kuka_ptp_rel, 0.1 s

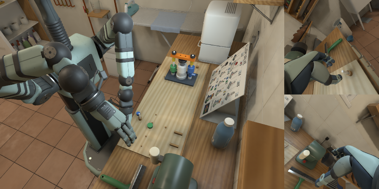R joints 153 28 54 89 67 -23 -32, 538 -191 417, 0 0 -100, 100 0 0, 81, tips 13 -10 103, 18 89 104, 3 90 105, -11 90 102. L joints 134 -11 32 115 -4 11 -35, 406 -80 108, 0 0 -100, -49 87 0, 39, tips 13 -14 104, 20 -65 106, 5 -65 105, -8 -34 55. Torso joints 828. Base. Camera 786 -354 883, -44 50 -75, 81 57 -9

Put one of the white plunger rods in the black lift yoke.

R: PTP_REL {A1 -0.08, A2 0.24, A3 0.01, A4 0.39, A5 -0.10, A6 0.27, A7 0.17}
L: PTP_REL {A1 -0.34, A2 -0.07, A3 0.02, A4 -0.11, A5 0.12, A6 0.19, A7 -0.10}
L: GRIP(39.2)
SET_torso({t1 1.7})
